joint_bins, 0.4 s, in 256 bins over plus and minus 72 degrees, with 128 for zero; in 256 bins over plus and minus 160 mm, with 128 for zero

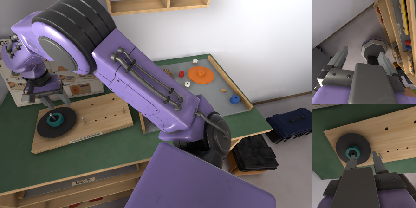R joints 136 -8 -4 76 30 -71 62, 599 -218 928, 1 0 -100, -71 -71 -1, 50. L joints 165 -12 -11 120 35 -58 -6, 428 277 950, 0 0 -100, 0 -100 0, 94. Torso joints 673. Base. Head -62 51. Camera 86 -67 1384, 30 -56 -77, -88 -47 0

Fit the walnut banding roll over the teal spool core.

139 140 118 149 120 140 109 135 128 128 128 128 128 128 128 255 128 128 128 128 128 128
